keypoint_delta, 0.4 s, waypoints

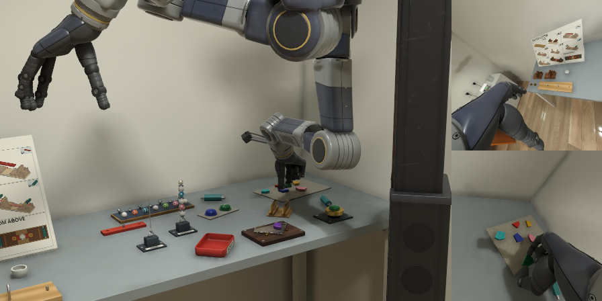R 165 549 1758, 0 100 0, 45 0 89, 12, tips 17 28 106, 18 65 108, 6 45 64, -10 42 57, -22 41 52. L -249 146 953, 0 100 0, 96 0 -27, 96, tips 15 12 123, 21 -106 124, 4 -106 125, -13 -107 122, -28 -104 102. Base. Camera 586, -1 24 97, 100 3 0

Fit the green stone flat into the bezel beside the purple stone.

R492480466515501509487501491t500503499i501495498m500500500r500499500l500500500 L500500500500500499500500499 B500500500
